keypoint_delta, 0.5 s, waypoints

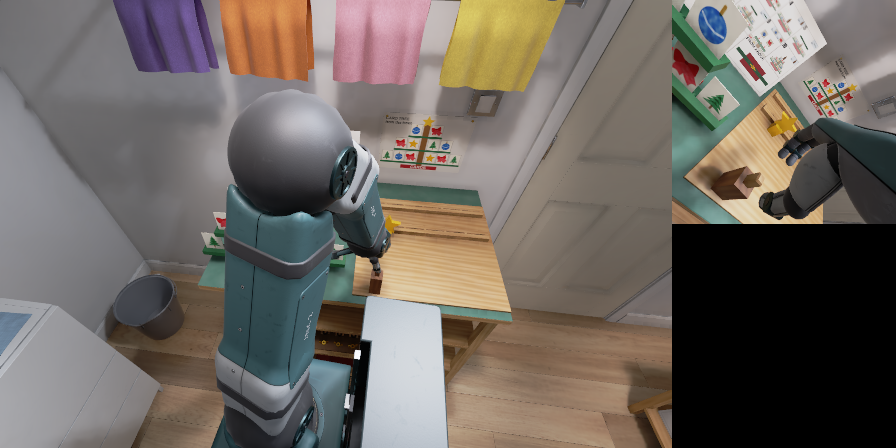R 111 652 486, 22 97 -5, 20 0 98, 50, tips 15 15 124, 21 80 125, 4 79 125. Base. Head -80 47. Camera 1650, 0 73 68, 100 0 0

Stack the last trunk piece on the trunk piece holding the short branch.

R501577499499501504498501495t500499500i500501500m500500500 B500500500
